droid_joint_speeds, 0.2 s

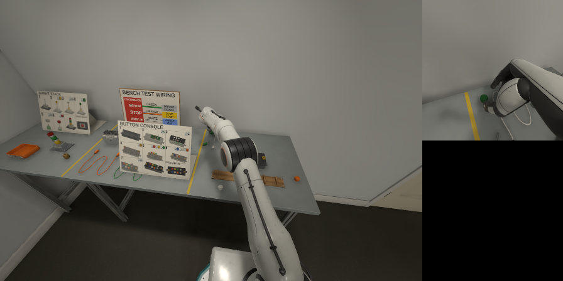R joints -23 59 50 -56 49 85, 912 276 917, 29 25 -92, 74 -68 5, 26, tips 21 33 177, 22 100 178, 9 62 105, -14 57 94, -31 55 85. Torso joints 504. Base. Head 8 41. Camera 26 170 1578, 75 11 -66, 14 -99 0

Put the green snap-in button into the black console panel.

[-0.01, 0.01, -0.01, 0.00, 0.00, 0.01, 0.83, 0.005, 0.015, 0.000, 0.004, -0.008, -0.001, 0.000, 0.000, 0.000, 0.000, 0.000, 0.000, 0.000, 0.000, 0.000, 0.000, 0.000, 0.000, 0.00, 0.00, 0.00]
